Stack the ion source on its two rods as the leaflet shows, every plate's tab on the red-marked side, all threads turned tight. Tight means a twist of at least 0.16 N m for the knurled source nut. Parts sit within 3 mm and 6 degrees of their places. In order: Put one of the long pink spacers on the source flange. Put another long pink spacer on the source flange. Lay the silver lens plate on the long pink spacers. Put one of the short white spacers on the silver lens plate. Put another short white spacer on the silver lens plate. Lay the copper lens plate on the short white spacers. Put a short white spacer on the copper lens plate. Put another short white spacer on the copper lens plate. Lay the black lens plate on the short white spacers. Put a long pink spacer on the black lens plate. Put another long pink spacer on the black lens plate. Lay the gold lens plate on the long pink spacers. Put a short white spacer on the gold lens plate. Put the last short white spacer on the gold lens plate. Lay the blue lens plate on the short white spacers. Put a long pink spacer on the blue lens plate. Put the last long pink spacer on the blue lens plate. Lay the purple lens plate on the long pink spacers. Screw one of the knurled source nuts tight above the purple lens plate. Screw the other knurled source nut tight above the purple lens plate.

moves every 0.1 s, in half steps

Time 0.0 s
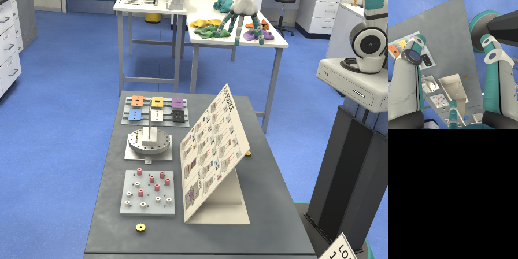C530 R554606625500600500536500407158t500410647i585472647m553573647r447573647l415472647e645506602

R502498500
B502500500
B508501500
B517501500
B525502500
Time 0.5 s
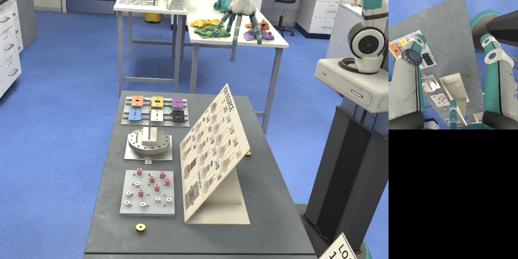C530 R550605624500600500536500407158t500410647i585472647m553573647r447573647l415472647e642506600

B532502500
B538503501
B544503501
B548504500
B551504500
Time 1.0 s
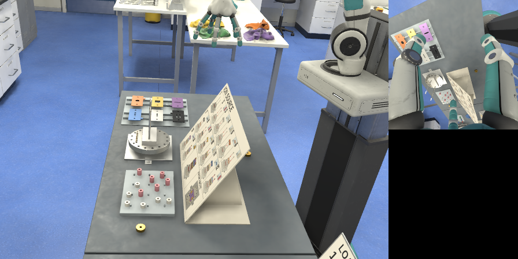C530 R529606614500600500536500407158t500410647i585472647m553573647r447573647l415472647e623506591

R500500500 B553504500
B553503501
B551503501
B549504500
B545504500
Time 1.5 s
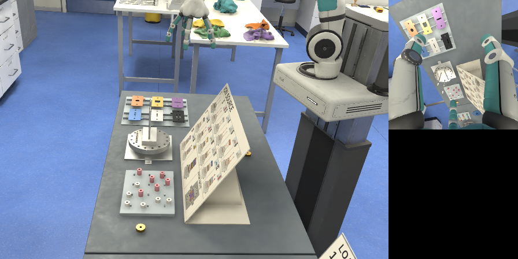C530 R504606602500600500536500407158t500410647i585472647m553573647r447573647l415472647e598506580

B540503500
B534502500
B527502500
B520501501
B512501501
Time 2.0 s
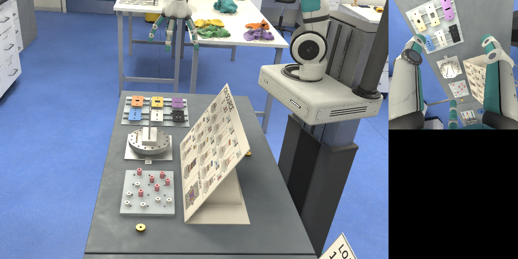C530 R490606595500600500536500407158t500410647i585472647m553573647r447573647l415472647e583506572

hold
hold
hold
hold
hold
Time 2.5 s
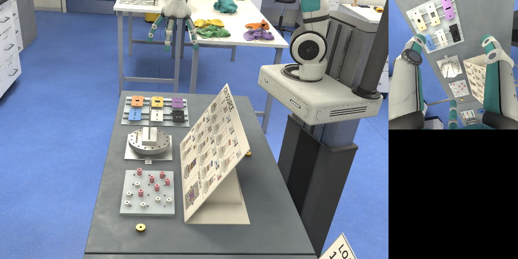C530 R490606595500600500536500407158t500410647i585472647m553573647r447573647l415472647e581506572

Ri501500500l499500500
Ri507498497l493498497
Ri514496493l486496493
Ri523493485l477493485
Ri519494487l481494487
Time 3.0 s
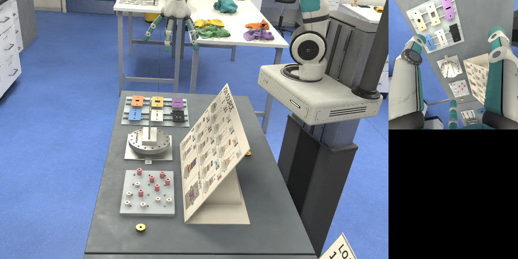C530 R490606595500600500536500407158t500410647i602467638m553573647r447573647l398467638e581506572

Ri513495490l487495490
Ri508497494l492497494
hold
hold
R499504480500502500500t500503500m498498500r502498500
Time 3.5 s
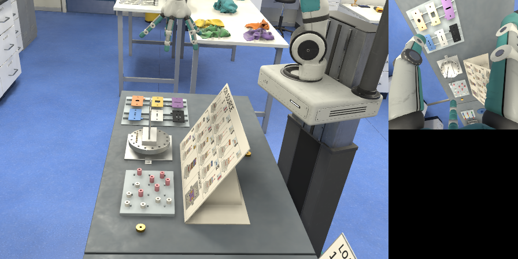C530 R489606595500600500536500407158t500410647i612464630m553573647r447573647l388464630e581506572

R493512457500508500500t500506500m496495500r504495500
R486522433500518500500t500509500m495493500r505493500
R483526417500528500500t500510500m494492500r506492500
R483528411500536500500t500510500m494491500r506491500
R483528411498538502500t500507500m494491500r506491500
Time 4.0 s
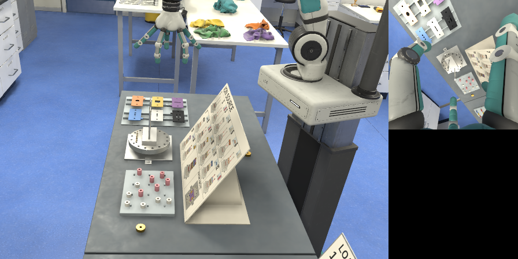C530 R485612574500600501513501401136t500424647i611464630m544561647r456561647l389464630e578507569

R483528413498538502500t500505500m494491500r506491500
R483528413498538500500t500505500m494491500r506491500
R483528413500538500500t500506500m494491500r506491500
R483530413500538502500t500507500m493491500r507491500
R483528413498538502500t500508500m497497500r503497500
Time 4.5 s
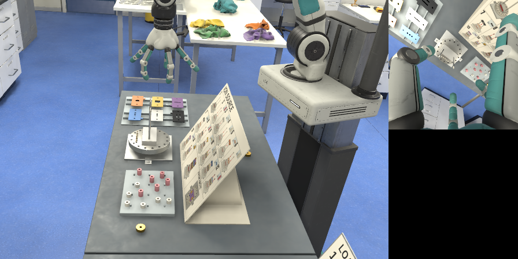C530 R481620553500600501481501402111t500432647i611464630m536550647r464550647l389464630e570509563

R483528415498540500500t500508500m497497500r503497500
R483528415498540500500t500508500m498497500r502497500
R483530415498538502500t500497500m500499500r500499500
R483528415498538502500t500503499i500500499m496494499r504494499l500500499
R483530415498538500500t500501500i501500499m499499500r501499500l499500499
